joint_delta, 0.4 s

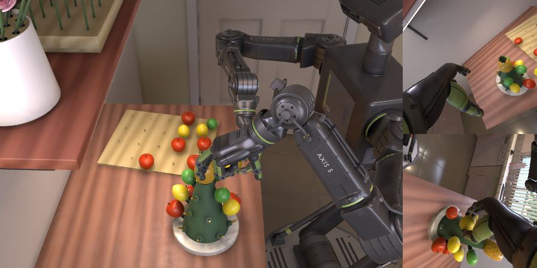R joints 87 27 -80 117 83 -56 -57, 404 71 166, 61 29 -74, -62 75 -22, 32, tips 16 21 124, 24 68 125, 6 67 125, -10 43 56, -22 42 51. L joints 102 57 -57 99 87 -99 26, 471 281 361, 0 0 -100, -96 26 0, 96, tips 15 11 123, 24 -105 124, 6 -105 125, -10 -40 66, -21 -39 60. Torso joints 403. Base. Camera 623 878 1015, -11 -74 -66, -99 17 -2

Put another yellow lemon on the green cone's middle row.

R486460490462492516437486t501518495i498491498m500490497r500500500l501500501 L502498500498500498500500t500501500i500500500m500500500r500500500l500500500 B500500500
